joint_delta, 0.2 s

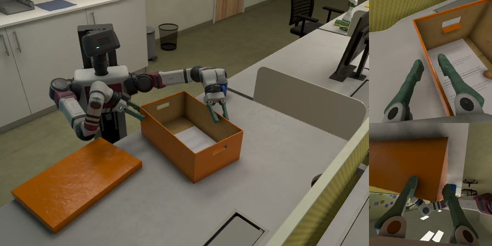R joints 72 -10 93 -125 111 -17, 380 147 882, 3 78 -62, -100 3 -1, 58. L joints 24 96 82 -89 58 14, 516 483 888, 82 6 -56, 18 -97 15, 34. Torso joints 433. Camera 1595 25 1683, -79 21 -58, 25 97 2

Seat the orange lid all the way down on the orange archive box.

R499518524526512521500 L519496492495518495500
